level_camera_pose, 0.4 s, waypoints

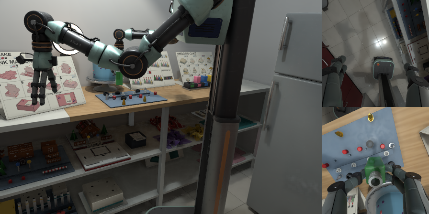R -252 295 1515, 0 100 0, -96 0 -27, 36, tips 0 -27 145, 12 26 146, -12 26 146. L -380 245 794, 0 100 0, -7 0 100, 126, tips 0 75 145, 12 -74 147, -12 -74 147. Base. Camera 466, 2 32 95, 100 -6 0
R437574629500600500404500473036t500500500i500500500m500500500 L405561449500600500493500600126t500500500i500500500m500500500 B500500500

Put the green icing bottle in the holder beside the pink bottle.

R437572635499600500403500475021t500525491i500479493m500481494 L405561448500600500493500600126
